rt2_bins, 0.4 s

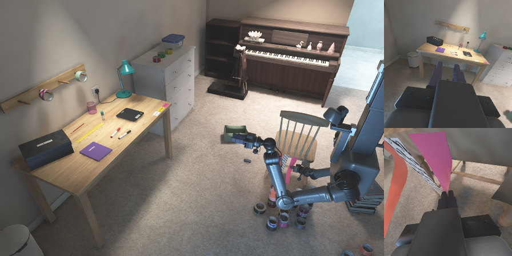R 279 -575 291, 58 -64 -51, -79 -59 -16, 5. L 700 246 1116, 100 1 -7, 1 -100 0, 28. Base. Camera 446 1465 2077, 32 -74 -59, -92 -40 0

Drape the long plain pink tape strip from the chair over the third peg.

0 129 150 133 182 124 128 254 128 128 128 128 128 128 178 128 128 128
